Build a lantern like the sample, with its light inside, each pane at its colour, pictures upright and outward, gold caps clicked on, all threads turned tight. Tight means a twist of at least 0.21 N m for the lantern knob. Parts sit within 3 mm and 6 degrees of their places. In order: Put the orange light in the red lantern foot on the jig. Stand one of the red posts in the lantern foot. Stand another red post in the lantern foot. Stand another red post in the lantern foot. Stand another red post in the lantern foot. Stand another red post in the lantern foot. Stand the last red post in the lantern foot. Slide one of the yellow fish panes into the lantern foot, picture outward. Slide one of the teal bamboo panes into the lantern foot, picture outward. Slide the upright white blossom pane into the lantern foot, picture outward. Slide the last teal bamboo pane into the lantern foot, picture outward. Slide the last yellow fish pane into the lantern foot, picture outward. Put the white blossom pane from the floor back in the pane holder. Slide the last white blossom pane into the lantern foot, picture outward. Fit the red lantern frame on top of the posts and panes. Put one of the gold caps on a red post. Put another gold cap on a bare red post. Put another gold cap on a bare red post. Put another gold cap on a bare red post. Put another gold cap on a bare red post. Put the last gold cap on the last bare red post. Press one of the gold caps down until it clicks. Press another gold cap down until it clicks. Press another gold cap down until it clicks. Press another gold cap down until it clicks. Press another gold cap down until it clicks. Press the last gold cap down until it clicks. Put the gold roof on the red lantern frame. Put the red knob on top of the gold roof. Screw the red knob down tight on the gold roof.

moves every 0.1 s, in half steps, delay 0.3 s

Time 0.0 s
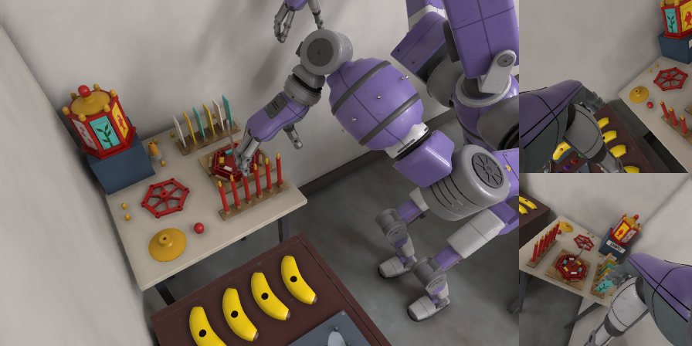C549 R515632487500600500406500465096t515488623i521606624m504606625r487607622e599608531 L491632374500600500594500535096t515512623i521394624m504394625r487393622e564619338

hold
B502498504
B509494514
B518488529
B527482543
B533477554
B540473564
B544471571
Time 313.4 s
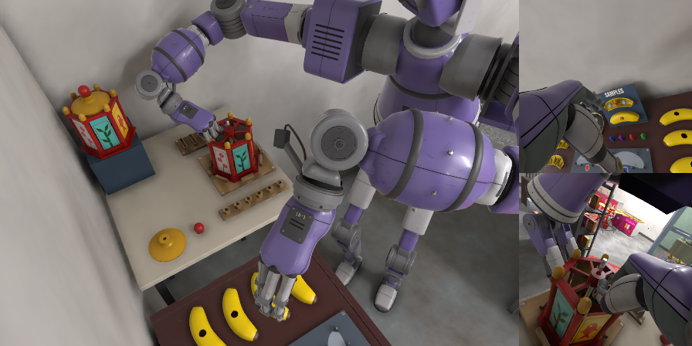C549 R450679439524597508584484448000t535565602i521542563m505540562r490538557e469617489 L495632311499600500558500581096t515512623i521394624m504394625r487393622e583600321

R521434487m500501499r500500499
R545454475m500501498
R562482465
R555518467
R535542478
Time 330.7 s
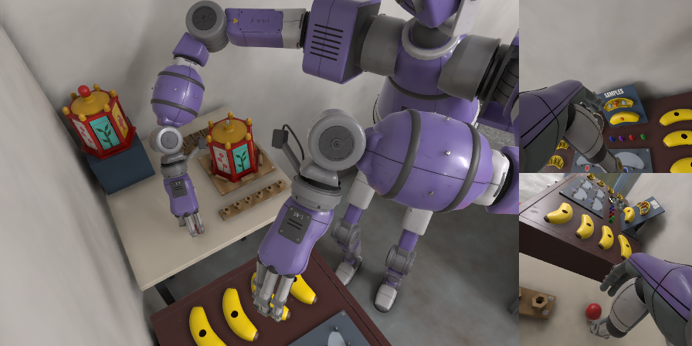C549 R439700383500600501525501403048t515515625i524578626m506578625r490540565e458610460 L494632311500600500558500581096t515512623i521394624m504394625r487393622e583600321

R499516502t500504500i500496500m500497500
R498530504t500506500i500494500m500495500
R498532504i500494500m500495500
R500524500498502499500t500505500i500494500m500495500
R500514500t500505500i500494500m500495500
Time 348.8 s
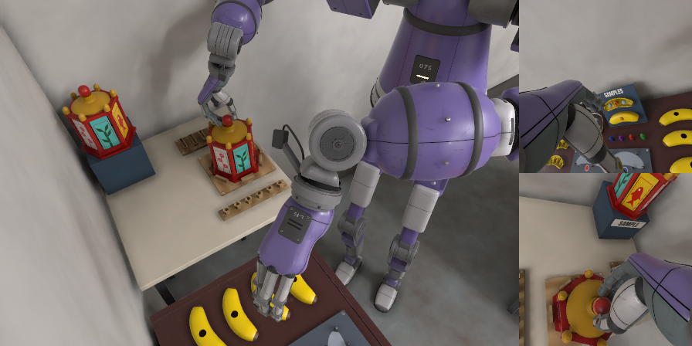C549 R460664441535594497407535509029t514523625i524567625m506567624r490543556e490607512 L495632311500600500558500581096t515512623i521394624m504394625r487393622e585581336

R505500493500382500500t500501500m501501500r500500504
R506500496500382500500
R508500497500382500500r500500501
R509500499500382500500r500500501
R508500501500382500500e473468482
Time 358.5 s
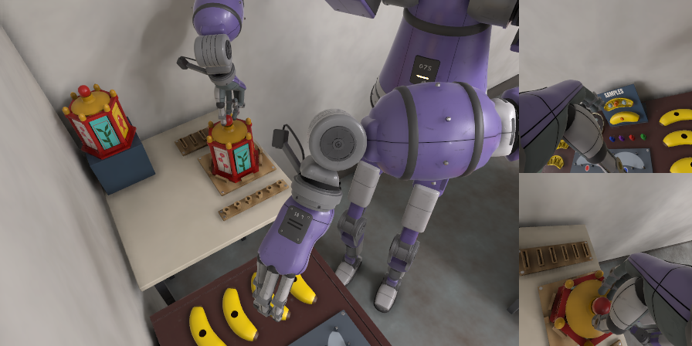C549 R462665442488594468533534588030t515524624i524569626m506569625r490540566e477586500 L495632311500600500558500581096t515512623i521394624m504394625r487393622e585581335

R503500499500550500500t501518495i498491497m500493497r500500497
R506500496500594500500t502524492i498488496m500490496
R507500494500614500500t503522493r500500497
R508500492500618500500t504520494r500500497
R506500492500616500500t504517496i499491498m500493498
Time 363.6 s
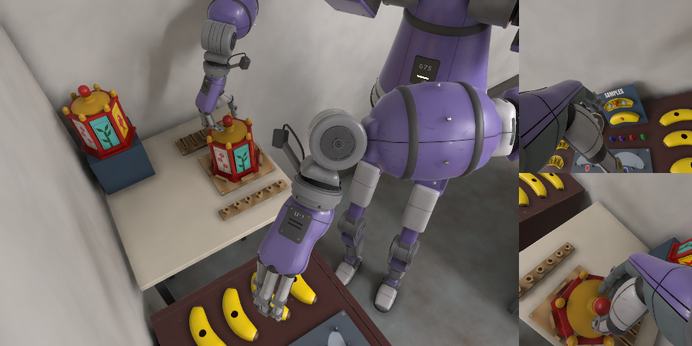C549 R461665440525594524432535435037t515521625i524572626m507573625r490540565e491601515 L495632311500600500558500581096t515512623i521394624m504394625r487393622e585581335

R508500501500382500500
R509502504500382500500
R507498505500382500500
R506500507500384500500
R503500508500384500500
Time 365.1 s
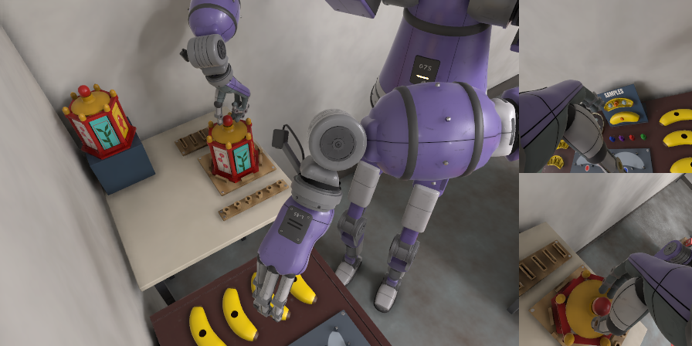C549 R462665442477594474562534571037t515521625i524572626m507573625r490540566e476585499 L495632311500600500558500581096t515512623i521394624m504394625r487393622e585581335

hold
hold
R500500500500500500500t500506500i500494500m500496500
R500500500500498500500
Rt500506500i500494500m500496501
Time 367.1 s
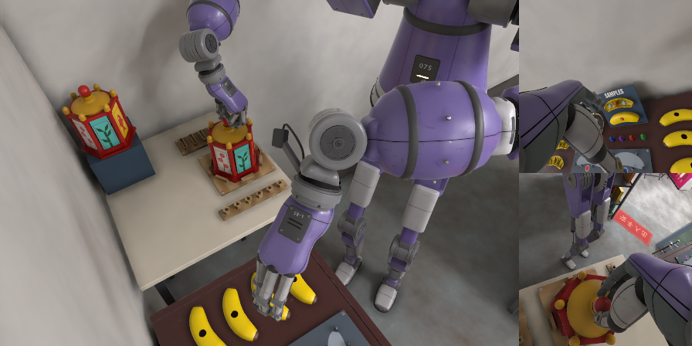C549 R462665441471594519579535450021t514528624i524564625m506564624r490541558e480591505 L494632311500600500558500581096t515512623i521394624m504394625r487393622e585581336

R490502498499616502500t503513497m500499500r500501499
R490502498499618502500t503511498i499495499
R489502500499618502500t502510498m500499500
R490502502499620502500e520522510
R491502505500618500500t502509498i499496499m499500500e511514505
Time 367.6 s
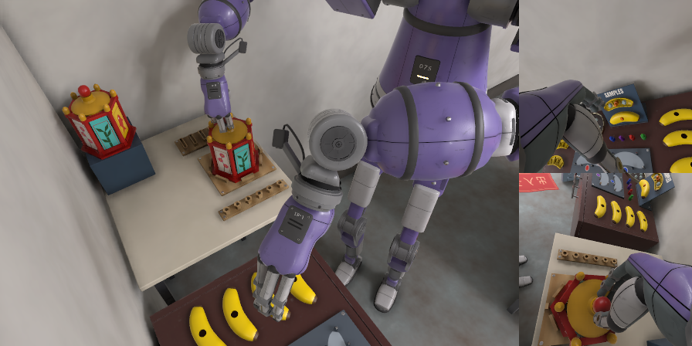C549 R461665440503594534493535406022t515527624i524564625m506564624r490543556e488601513 L495632311500600500558500581096t515512623i521394624m504394625r487393622e585581335

R492502508502616501500t503508498i499497499m500501500r500500501e506516500
R494502508502620501500t503507498e499518491
R496502509502618501500r500499502e493514486
R498502510502618501500t503510498i499495499m500499500
R500502511502618501500t503514497i499493498m500497500
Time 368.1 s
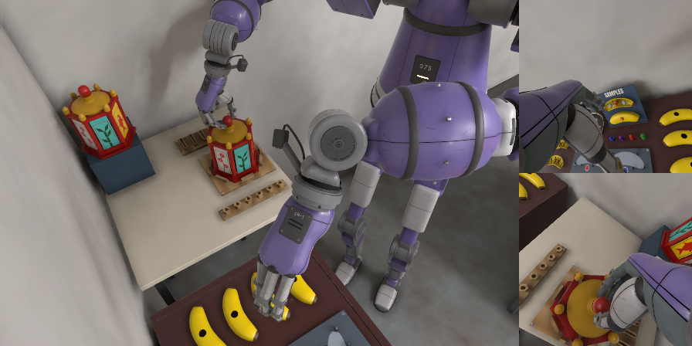C549 R461665441531594516418535455023t514527625i524564626m506564624r490543556e493607515 L495632311500600500558500582096t515512623i521394624m504394625r487393622e585581335

R502502510502622501500t504519495i499491497m500495498r500500499e477506471
R505502509503618499500t504518495r500501499e461464475
R506502507503618499500t504515496i498493498m500496499e460462472
R506502507503610499500t504514496i498493498m500497499r500501499e466468473
R504502506503568499500t505513497e481482483
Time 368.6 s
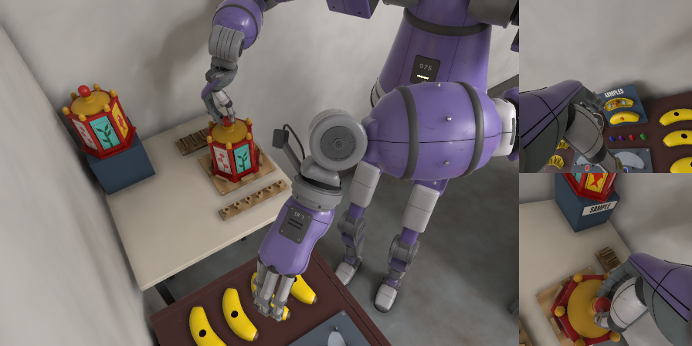C549 R461665441526594477428535560021t514528624i524563625m506564624r490542557e490611510 L495632311500600500558500581096t515512623i521394624m504394625r487393622e585581335

R503502503503526499500
Rt507513497i499494498
Rt507513497
Rt505510498i499495499m499498500
R499500502500492500500t501503500i499498500m500499500
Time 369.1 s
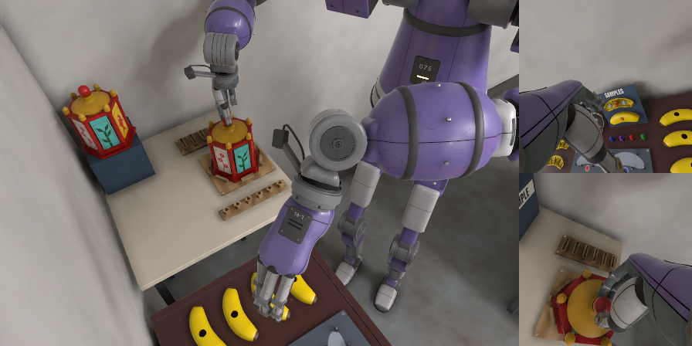C549 R461665442508594466478535591022t513527624i524564625m507565624r490543556e484605505 L495632311500600500558500582096t515512623i521394624m504394625r487393622e585581335

R499500502500484500500t500499500i499500500m500501500
R497500501503478499500t500499500i500501500
R498500499502470501500t500499500i500502500m500503500
R497498497507444505500t500498500i500503500m500503500
R498498495511416509500t500495500i500507500m500506501r500499501
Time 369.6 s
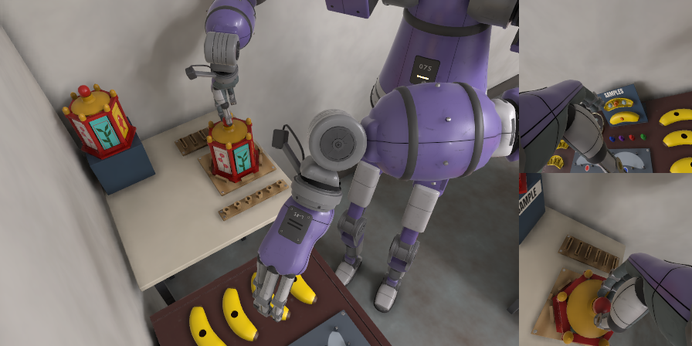C549 R461665442510594467471535589024t513525625i524565626m506565624r490543556e484604506 L495632311500600500558500581096t515512623i521394624m504394625r487393622e585581335

R496498494514404512500t501496500r500499505
R499500493512402514500r500499505e516498520
R500498494508400516500r500499505
R504498495505402519500t501500500m500501500r500499505e548520546
R505500498500402520500r500499504
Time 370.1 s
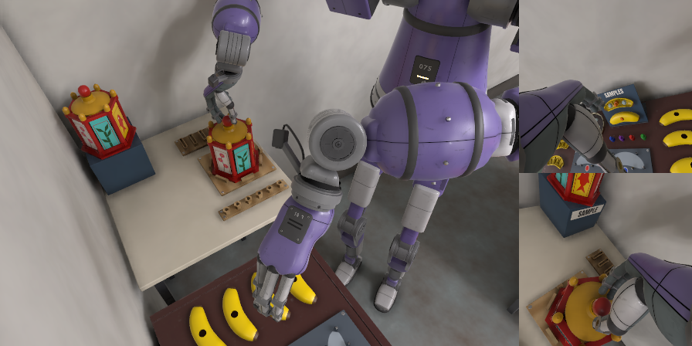C549 R461665441520597487419524554036t514521625i524572626m506571625r490542559e484600507 L495632311500600500558500581096t515512623i521394624m504394625r487393622e585581335

R505500498499402519500r500499503e581532560
R504498500494402519500e597546553
R504500502493408517500r500499501
R501500503494444510500
R500500500496480505500
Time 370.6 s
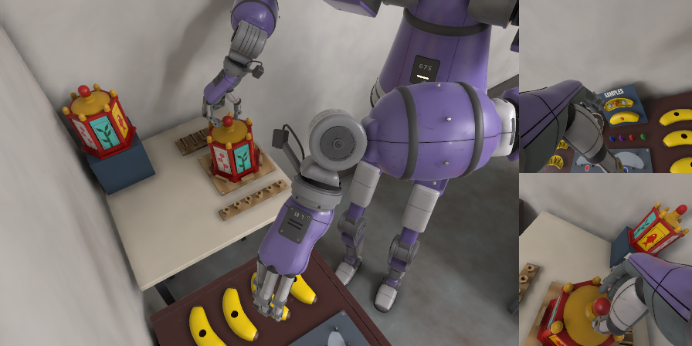C549 R461665441507600502405507468037t515521625i524572626m506572625r490541565e498606519 L495632311500600500558500581096t515512623i521394624m504394625r487393622e585581335

hold
hold
R500500500
hold
R500502500501500498500t500506500i500494500m500495500e503508499
R502502501e505512498
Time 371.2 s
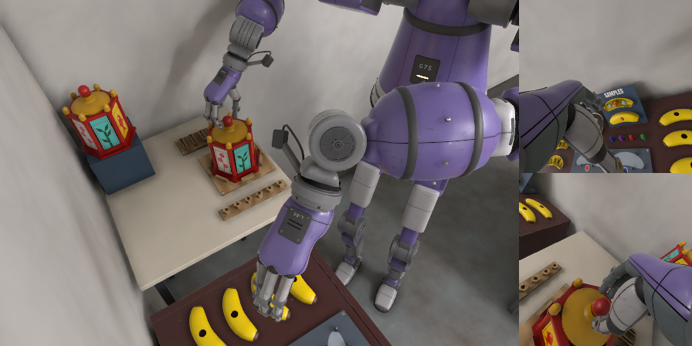C549 R461664441499600500422499438037t515521625i524572626m506572625r490540566e509608526 L495632311500600500558500581096t515512623i521394624m504394625r487393622e585581336

R502502501501500498500i500494500e505512498
Rt500505500i500495500m500495500
Rt500502500i500499500m500498500
Rt501512497i499494498m500495498r500500499
R500500500500518500500t502523492i498488496m499491496r500500497e507524494
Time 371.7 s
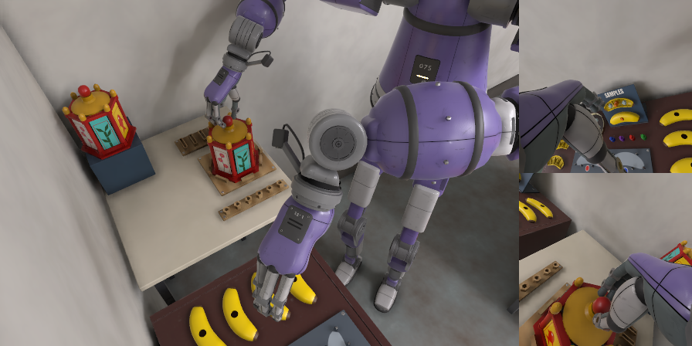C549 R461665441501600500422501438026t515526625i524566626m506568625r490540566e509610526 L495632311500600500558500581096t515512623i521394624m504394625r487393622e585581336

R500502500500550500500t503528489i498486495m499489495
R501500498500574500500t504524491i498487496r500500497
R498502499500582500500t506521493m500490496r500500497
R498502499500582500500t507517495i498490497m500491497e455536447
R500500500500582500500t508519494i498490497r500500497
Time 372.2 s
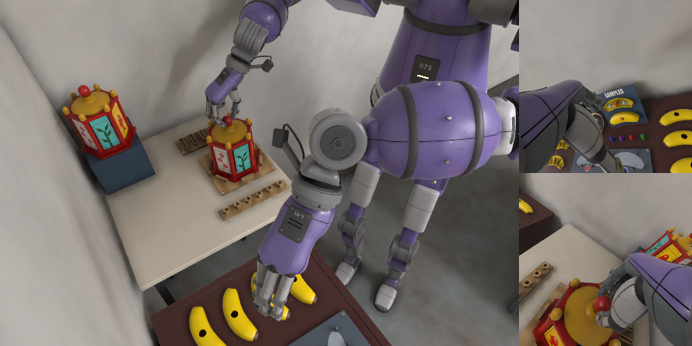C549 R462665441501600500409501459019t512530624i524564625m506565624r490540563e510615523 L495632311500600500558500581096t515512623i521394624m504394625r487393622e585581336

R499500502500576500500t509520494r500501497e458536435
R497500501501560498500
R500502500501550498500e472520454
R501502498501546498500t510518495i498492498m499491497r500501498e433456468
R501502498501548498500t510517495i498493498m499491497e399398471
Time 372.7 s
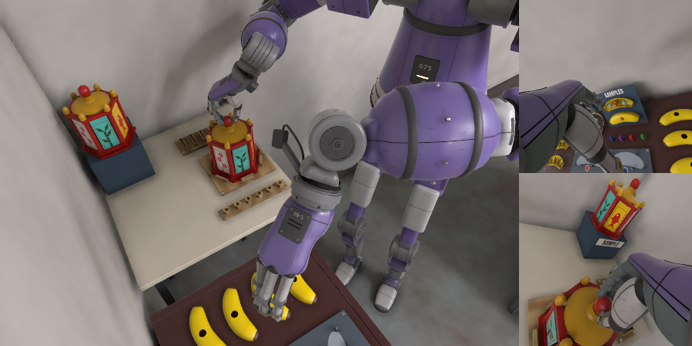C549 R461665441500600499404500529020t510529624i524563625m507565625r490541559e501627509 L494632311500600500558500581096t515512623i521394624m504394625r487393622e585581335

R501502503501554498500t511515495i498494498e405388463
R500500504501556498500t511515496r500501499e431414458
R500500504501538498500e465454475
hold
hold
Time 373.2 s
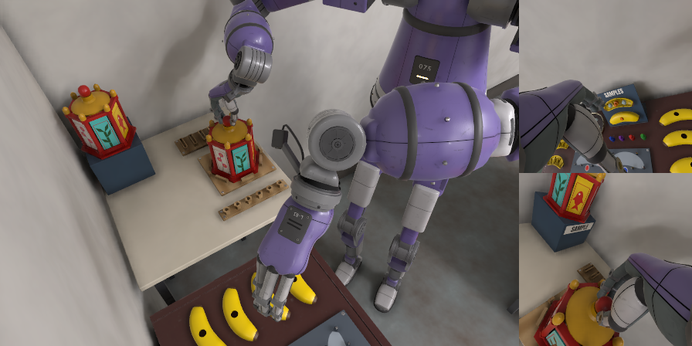C549 R461665440500600499427500568019t512530624i524561625m506566625r490542556e483613499 L494632311500600500558500582096t515512623i521394624m504394625r487393622e585581335

hold
hold
R502500501500500500500
R502500501500494500500t505507499i499498500m500496499
R502500501500484500500t500499500i500501500m500499500
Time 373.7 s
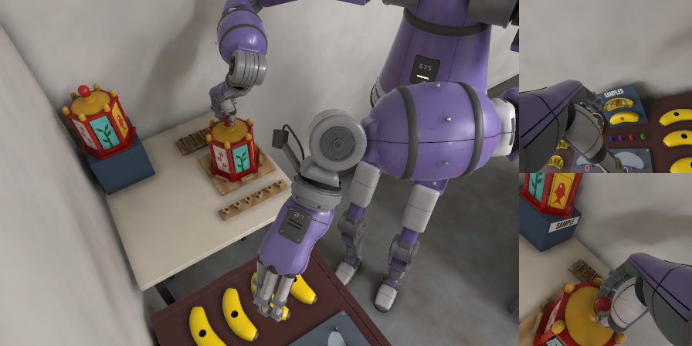C549 R461665441500600499435501576019t512529624i524561625m506566625r490543556e478607496 L494632311500600500558500581096t515512623i521394624m504394625r487393622e585581335

R502500501500478500500m500501500
R502500501498470499500t500499500i500502500m500502500
R500498500500448500500t500499500i500502500m500503500
R498498499500428500500t500497500i500503500m500504500
R500498500500428500500t501494500i500508500m500505500r500499504
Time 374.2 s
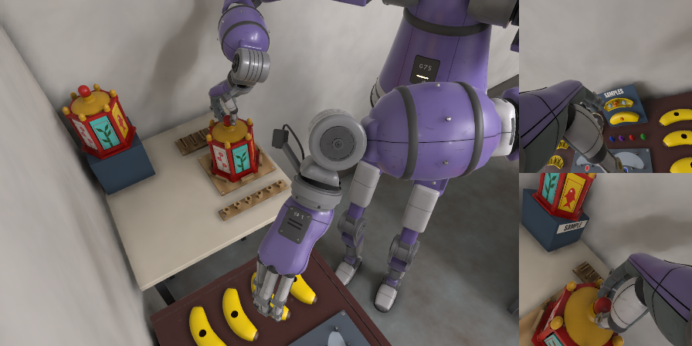C549 R461665441500600500426500567023t512527624i524563625m506567625r490543556e478604497 L494632311500600500558500581096t515512623i521394624m504394625r487393622e585581335

R503498499500442500500t501494499r500499505
R501500498500466500500t502496500r500499505
R501500498t501499500i500502500r500499505
Rt501501500r500499505
Rr500499504
